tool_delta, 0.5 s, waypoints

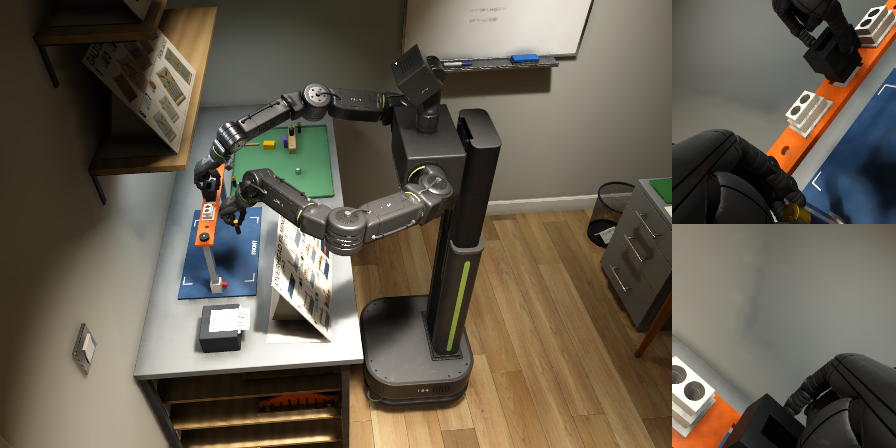R -414 1098 1318, 0 100 1, -100 0 -5, 23, tips 12 14 104, 12 61 105, 6 38 53, -8 36 47, -18 35 43. L -310 1103 1166, 0 100 0, 98 0 -20, 6, tips 13 -28 104, 20 -48 106, 5 -46 105, -9 -36 47, -19 -35 42. Base. Camera 1386, -1 69 72, 100 2 0

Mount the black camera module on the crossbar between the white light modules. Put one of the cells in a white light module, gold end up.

R501501504499502500485t501514497i502486497m500500501r500500500l500500500 L500500500500500500494t501487496i498509497m500504498r500500500l500500500 B500500500
